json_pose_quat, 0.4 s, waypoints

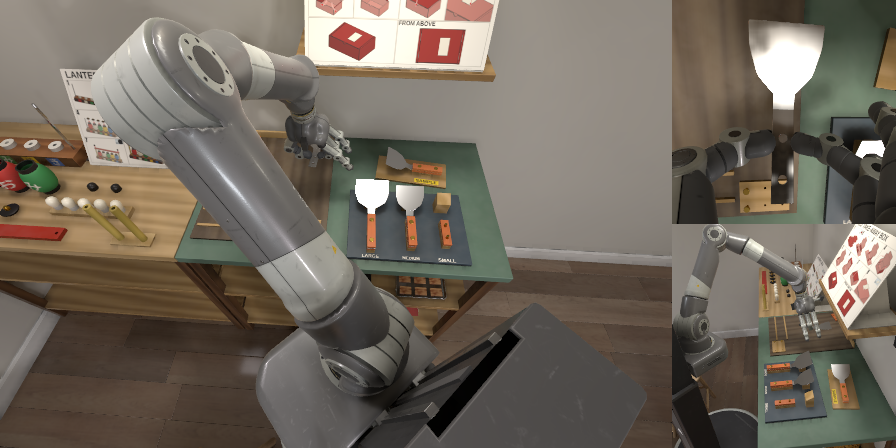R 549 -268 141, 10 -21 -97, -71 -70 7, 14, tips 0 -20 158, 30 94 176, 0 17 161, -30 102 173. Base. Head -40 56. Camera -5 111 771, 43 -36 -83, -64 -77 0
{"arm": {"position": [0.549, -0.268, 0.141], "rotation": [0.076, 0.918, -0.379, 0.088], "gripper": 0.014, "thumb": [0.000, -0.020, 0.158], "index": [0.030, 0.094, 0.176], "middle": [0.000, 0.017, 0.161], "ring": [-0.030, 0.102, 0.173]}, "base": [0.000, 0.000, 0.000], "head": [-0.690, 0.974]}

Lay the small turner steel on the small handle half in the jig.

{"arm": {"position": [0.468, -0.307, 0.142], "rotation": [0.075, 0.918, -0.379, 0.084], "gripper": 0.000, "thumb": [0.000, -0.005, 0.149], "index": [0.030, 0.095, 0.176], "middle": [0.000, -0.005, 0.147], "ring": [-0.030, 0.095, 0.177]}}
